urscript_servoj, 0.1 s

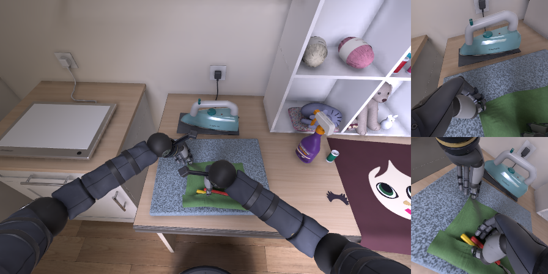R joints 22 15 -53 102 9 -85 59, 439 -10 784, -22 11 -97, 97 -3 -23, 24, tips 15 27 124, 21 66 125, 4 67 126, -13 67 122, -27 69 109. L joints 37 26 -58 88 32 -62 69, 553 62 795, -15 -38 -91, -96 -14 22, 0, tips 16 -41 125, 22 -52 126, 4 -48 125, -13 -47 122, -28 -49 109. Torso joints 741. Base. Head 0 50. Camera 127 0 1448, 64 0 -77, 0 -100 0
servoj([0.3792, 0.2548, -0.9257, 1.7767, 0.1613, -1.4890, 1.0297]) # right
rq_move(190) # right
set_thumb([0.015, 0.027, 0.124]) # right
set_index([0.021, 0.066, 0.125]) # right
set_middle([0.004, 0.067, 0.126]) # right
set_ring([-0.013, 0.067, 0.122]) # right
set_little([-0.027, 0.069, 0.109]) # right
servoj([0.6489, 0.4621, -1.0115, 1.5365, 0.5573, -1.0758, 1.1983]) # left
rq_move(255) # left
set_thumb([0.016, -0.041, 0.125]) # left
set_index([0.022, -0.052, 0.126]) # left
set_middle([0.004, -0.048, 0.125]) # left
set_ring([-0.013, -0.047, 0.122]) # left
set_little([-0.028, -0.049, 0.109]) # left
set_torso([0.741])
set_base([0.000, 0.000, 0.0000])
set_head([-0.0001, 0.8743])

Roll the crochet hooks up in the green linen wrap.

servoj([0.3894, 0.2483, -0.9149, 1.7720, 0.1895, -1.5129, 1.0192]) # right
rq_move(191) # right
set_thumb([0.015, 0.027, 0.125]) # right
set_index([0.021, 0.067, 0.125]) # right
set_thumb([0.017, -0.057, 0.119]) # left
set_index([0.020, -0.042, 0.122]) # left
set_middle([0.005, -0.044, 0.123]) # left
set_head([-0.0001, 0.8721])
